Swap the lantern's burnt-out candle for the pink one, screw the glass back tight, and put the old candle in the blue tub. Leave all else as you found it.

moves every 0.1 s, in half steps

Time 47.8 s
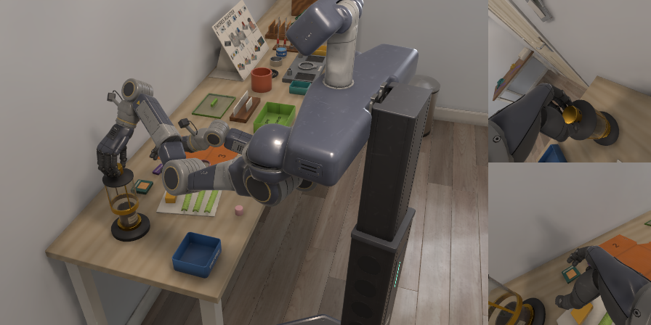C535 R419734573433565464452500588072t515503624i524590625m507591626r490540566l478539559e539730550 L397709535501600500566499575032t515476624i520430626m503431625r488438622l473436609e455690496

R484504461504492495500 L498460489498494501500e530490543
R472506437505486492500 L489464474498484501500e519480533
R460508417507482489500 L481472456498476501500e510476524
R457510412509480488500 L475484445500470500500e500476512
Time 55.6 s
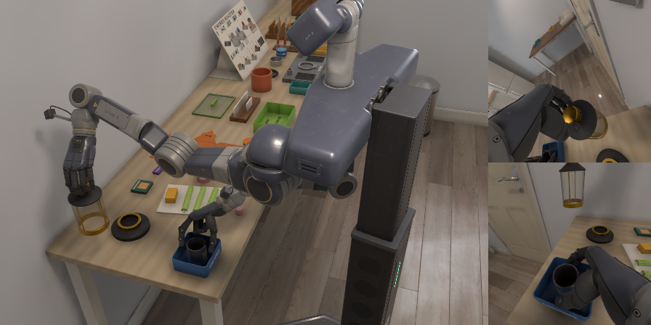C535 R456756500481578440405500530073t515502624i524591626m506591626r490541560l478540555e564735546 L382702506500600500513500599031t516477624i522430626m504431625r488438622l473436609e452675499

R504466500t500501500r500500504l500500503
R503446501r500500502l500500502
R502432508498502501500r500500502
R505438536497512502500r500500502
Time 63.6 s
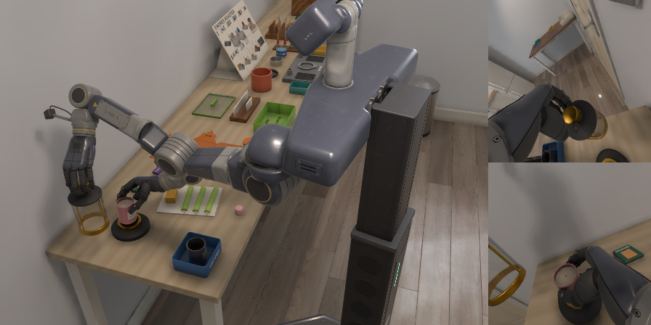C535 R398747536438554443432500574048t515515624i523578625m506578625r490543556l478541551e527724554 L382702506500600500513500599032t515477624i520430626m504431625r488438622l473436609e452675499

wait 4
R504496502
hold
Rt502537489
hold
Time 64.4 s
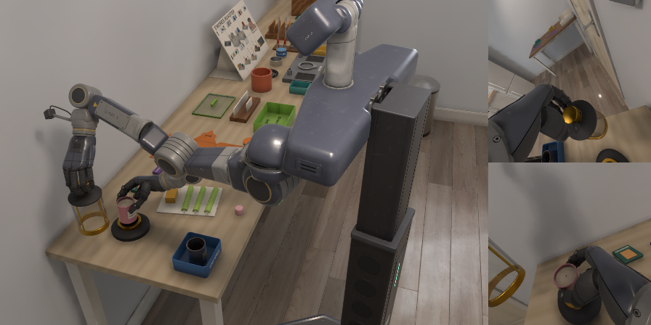C535 R398747536438554443432500574048t515515624i523578625m506578625r490543556l478541551e527724554 L382702506500600500513500599032t515477624i520430626m504431625r488438622l473436609e452675499

hold
R503500498503500498500
R503504498507500496500
R502506499504500495500
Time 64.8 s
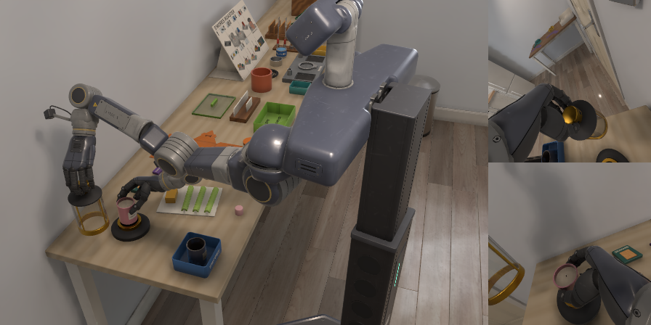C535 R398748536439557445432499574048t514515624i523578625m506578625r490543556l478541551e526724553 L382702506500600500513500599032t515477624i520430626m504431625r488438622l473436609e452675499

R502508499
R503508498
R504510500
R503510501
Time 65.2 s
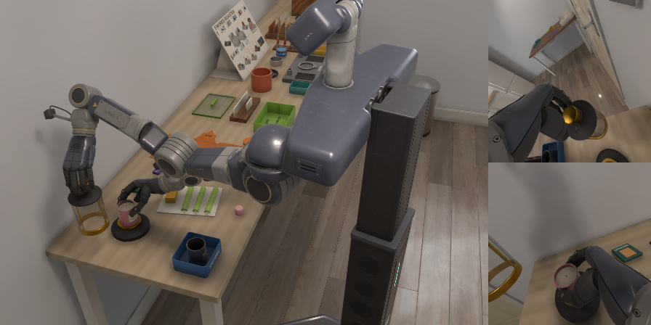C535 R398750536440558445432500574048t514515624i523578625m506578625r490543556l478541551e526724553 L382702506500600500513500599032t515477624i520430626m504431625r488438622l473436609e452675499

R503508501
R503504501501500502500
R504504500
hold
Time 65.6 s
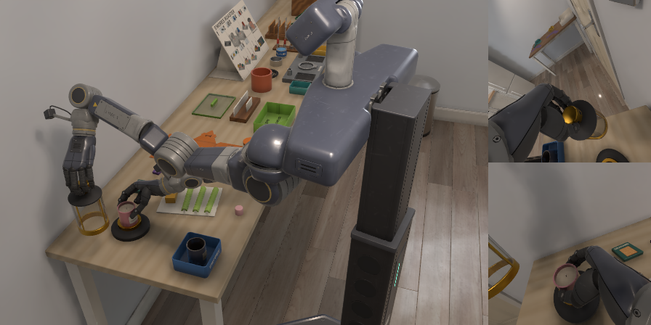C535 R398752536439557445432499574048t514515624i523578625m506578625r490543556l478541551e526724553 L382702506500600500513500599032t515477624i520430626m504431625r488438622l473436609e452675499

hold
Rt502519497i499490499m500490498
Rt499500500i500499500m500499500
Rt499499500i500501500m500501500
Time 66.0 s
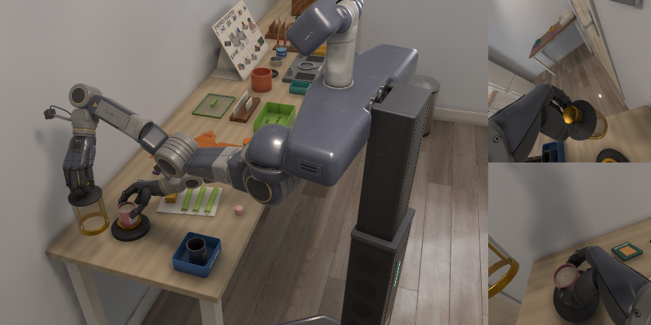C535 R398752536439558445432499574050t515513624i523578626m506579626r490543556l478541551e526724553 L382702506500600500513500599032t515477624i520430626m504431625r488438622l473436609e452675499

R502498499t499498500i500503500m500503500
Rt499497500i500503500m500504500
R503496501t500492500i500507500m500507500r500499502l500499501
R511486507t500490500i500510500m500510500r501497503l501497503
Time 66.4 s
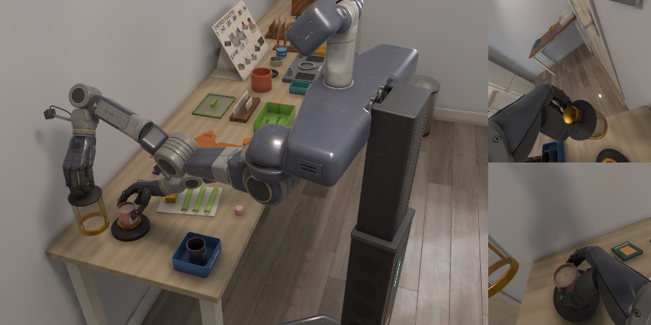C535 R398752536440558445432499574060t514509624i524583626m506584626r490542556l478541551e526724553 L382702506500600500513500599032t515477624i520430626m504431625r488438622l473436609e452675499

R521474516t500493500i500507500m500507500r500498506l501498505 L505496501
R532460527t500498500r500499504 L513494513501504502500
R542452540500502500500l500500502 L521494527501508502500e517502520
R548450558500506500500r500500502l500500502 L532494546500512500500e525496534
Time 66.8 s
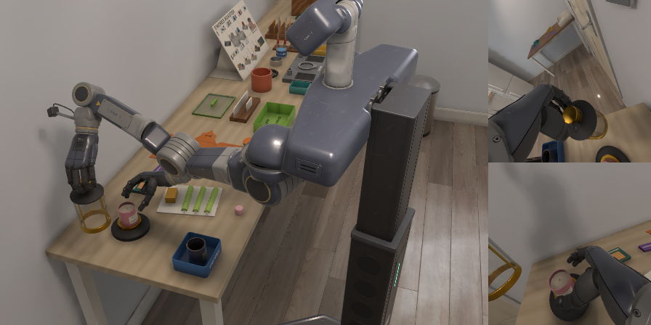C535 R404745542439558446433499574073t514503624i524590626m506591626r490540562l479539556e532726556 L383702509500600500516500599032t515477624i520430626m504431625r488438622l473436609e454676501

R550454573502512499500r500500502 L539494563500514500500e531494537
R548464585501518497500r500500502 L546492577500518500500e533492536
R544474590501520497500r500500502l501500502 L549494583500520500500e534490533
R541480589501522497500r500500502 L545498576500518500500
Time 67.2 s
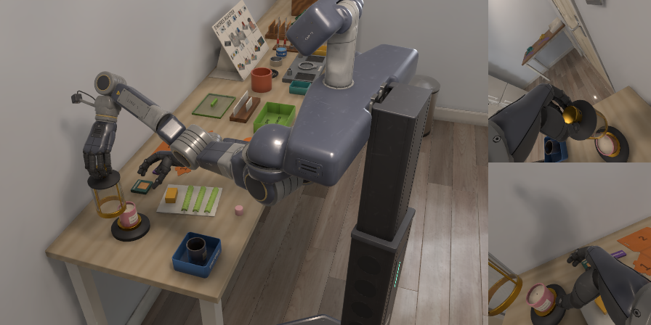C535 R414737560434559454442500582072t514503624i524590626m506591626r490540564l479539558e540729557 L392702525500600500528500596032t515477624i520430626m504431625r488438622l473436609e462676509

R538480584502522496500r500500502 L538508564500514500500
R532484569502518496500l500500501 L525526543501510502500
R526486556502514499500 L516546523501506502500
R519490540500510500500 L509558507
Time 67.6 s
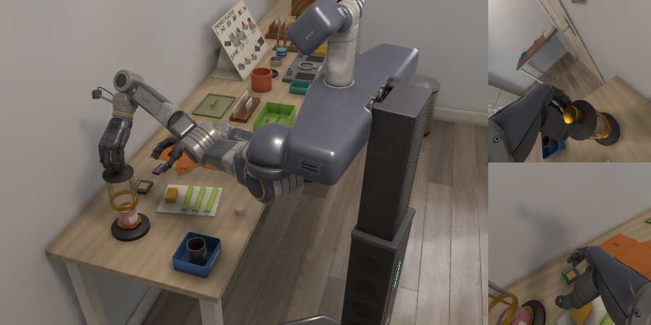C535 R421734577429561464454500589072t514503624i524590626m506591626r490540566l479539560e543730557 L398708536499600500536500593032t515477624i520430626m504431625r488438622l473436609e467677513

R514492527500506500500 L503560498
R507494512 L502556496
R504496502500502500500 L502548496
L503538498
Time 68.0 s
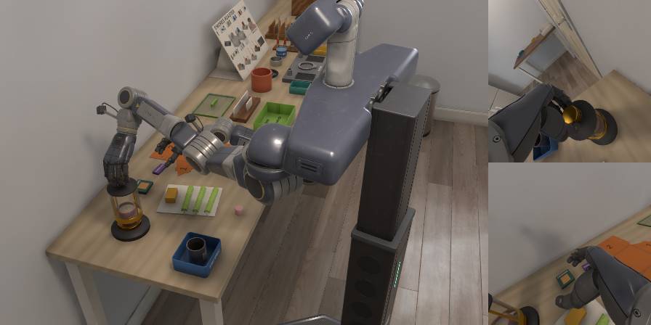C535 R423733581428561466457500590072t514503624i524590626m506591626r490540566l479539560e543730558 L398721536500600500536500593032t515477624i520430626m504431625r488438622l473436609e468683512

L503530498
L502520496
L502514496
L502506496
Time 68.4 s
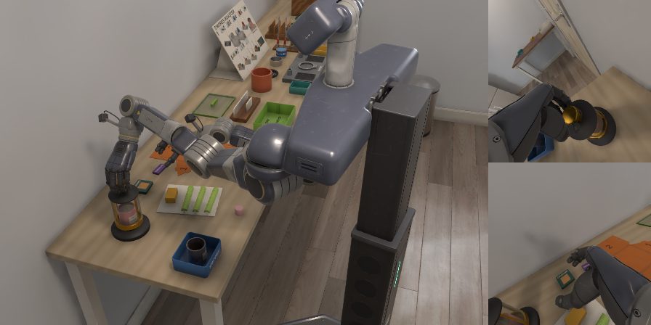C535 R423733581428561466457500590072t514503624i524590626m506591626r490540566l479539560e543730558 L398726536499600500536500593032t515477624i520430626m504431625r488438622l473436609e468685511

hold
hold
L504500500500528500500
L506500499500556500500
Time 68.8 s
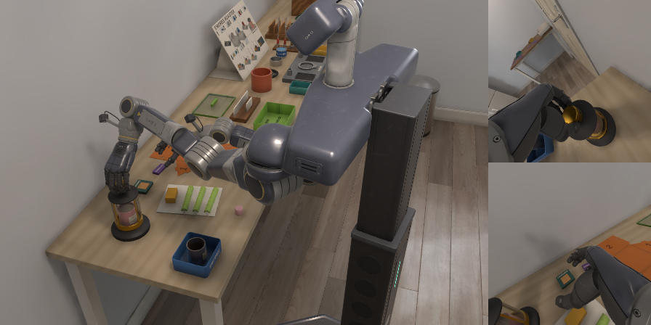C535 R423733581428561466457500590072t514503624i524590626m506591626r490540566l479539560e543730558 L398727536499600500543500590032t515477624i520430626m504431626r488438622l473436609e470689510

L506500499500576500500
L504500500499588498500e545582471
L506500499499600498500t502467488i500522493
L507500500500608500500
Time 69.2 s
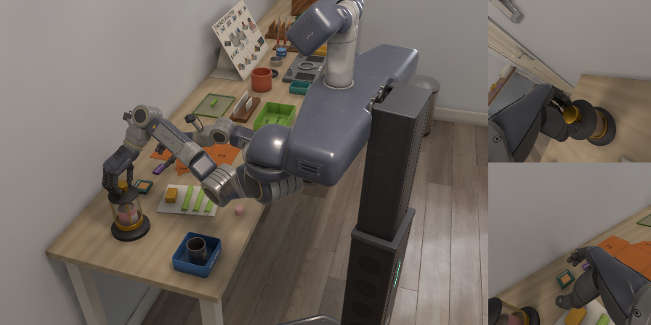C535 R423733581428561466457500590072t514503624i524590626m506591626r490540566l479539560e543731558 L398727536500600500589500546032t516476624i520429626m504431626r488438622l473436609e479707504

L507500500500610500500
L506502499500610500500t502470490i499520494
L504502500500612500500t501486497i499509498m500506498
L504502500500612500500t501501500i499500500m500501500
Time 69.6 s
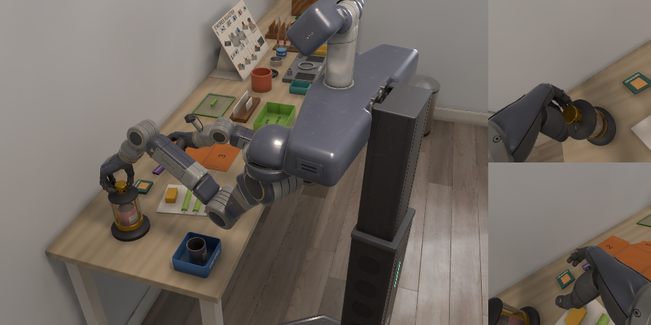C535 R423733581428561466457500590072t514503624i524590626m506591626r490540566l479539560e543731558 L398727536500600500594500466032t515476624i521429626m504430626r488438622l473436609e480716494

R502500499 L504502500500612500500i500499500m500501500r500499500l500499500
L504502500502612499500i500501500m500501500
L504502500501612497500t500494499i500505499m500502499r500498500l500498500
L502500499500610500500t500487498i500508498m500504499r500499500
